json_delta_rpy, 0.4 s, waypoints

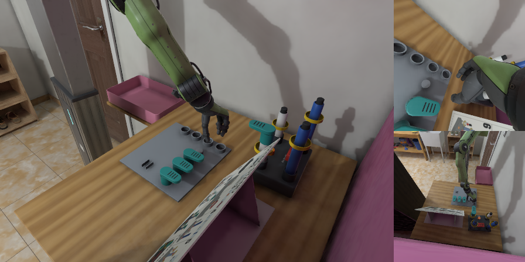R 129 -631 125, -11 -18 -98, 99 0 -11, 47, tips 15 16 124, 24 78 125, 6 78 125, -10 40 66. Base. Camera -366 -1090 662, 53 59 -61, 75 -67 0

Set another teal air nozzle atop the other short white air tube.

{"arm": {"position": {"x": -71.0, "y": 36.0, "z": -20.1}, "rotation": {"roll": 4.0, "pitch": -1.8, "yaw": 7.9}, "thumb": {"thumb_x": 0.1, "thumb_y": -0.4, "thumb_z": -0.1}, "index": {"index_x": 0.0, "index_y": -0.3, "index_z": 0.0}, "middle": {"middle_x": 0.8, "middle_y": -0.2, "middle_z": -0.3}, "ring": {"ring_x": 0.0, "ring_y": 0.0, "ring_z": -0.5}}, "base": {"forward": -0.1, "left": 0.0, "turn_left": 0.0}}
